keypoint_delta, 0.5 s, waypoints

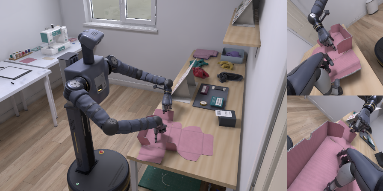R 90 1073 1314, 1 100 0, 29 -1 96, 74, tips 14 -14 122, 14 106 123, 6 44 74, -10 40 66, -21 39 60. L 151 1026 1536, 0 100 -10, 17 9 98, 28, tips 17 -17 106, 16 -77 107, 6 -44 75, -10 -40 66, -21 -39 60. Base. Camera 1085, 0 50 87, 100 1 0

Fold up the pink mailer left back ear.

R501516498502500516492500487t500516504i502486504m500499500r499500499l500500500 L532490474519498498534499506t499499500i500500500m500500500r500500500l500500499 B500500499
